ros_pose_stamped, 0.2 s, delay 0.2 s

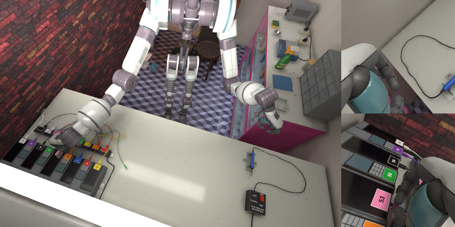R 759 -738 57, 9 -11 -99, -36 -93 8, 0, tips 25 44 133, 31 69 136, 9 56 79. L 621 483 201, 0 1 -100, -50 -87 -1, 3, tips 24 -41 133, 27 -75 135, 9 -55 93. Base. Camera 1072 -109 1102, -50 2 -86, -4 100 5
right_pose: {position: {x: 0.7590, y: -0.7384, z: 0.0569}, orientation: {x: 0.981, y: -0.181, z: 0.053, w: 0.048}}
right_gripper: {position: 0.0000}
right_thumb: {thumb_x: 0.0253, thumb_y: 0.0440, thumb_z: 0.1330}
right_index: {index_x: 0.0310, index_y: 0.0693, index_z: 0.1361}
right_middle: {middle_x: 0.0088, middle_y: 0.0563, middle_z: 0.0787}
left_pose: {position: {x: 0.6208, y: 0.4830, z: 0.2010}, orientation: {x: -0.966, y: 0.258, z: 0.001, w: 0.005}}
left_gripper: {position: 0.0028}
left_thumb: {thumb_x: 0.0243, thumb_y: -0.0415, thumb_z: 0.1329}
left_index: {index_x: 0.0268, index_y: -0.0746, index_z: 0.1354}
left_middle: {middle_x: 0.0088, middle_y: -0.0547, middle_z: 0.0928}
base: {forward: 0.0000, left: 0.0000, turn_left: 0.000}

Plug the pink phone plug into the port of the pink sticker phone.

right_pose: {position: {x: 0.7201, y: -0.7265, z: 0.0829}, orientation: {x: 0.985, y: -0.156, z: 0.054, w: 0.049}}
right_thumb: {thumb_x: 0.0274, thumb_y: 0.0505, thumb_z: 0.1300}
right_index: {index_x: 0.0288, index_y: 0.0613, index_z: 0.1317}
right_middle: {middle_x: 0.0088, middle_y: 0.0563, middle_z: 0.0777}
left_pose: {position: {x: 0.6209, y: 0.4831, z: 0.2006}, orientation: {x: -0.966, y: 0.258, z: 0.002, w: 0.005}}
left_gripper: {position: 0.0026}
left_thumb: {thumb_x: 0.0243, thumb_y: -0.0419, thumb_z: 0.1336}
left_index: {index_x: 0.0266, index_y: -0.0748, index_z: 0.1359}
left_middle: {middle_x: 0.0088, middle_y: -0.0547, middle_z: 0.0936}
base: {forward: 0.0001, left: 0.0000, turn_left: 0.000}
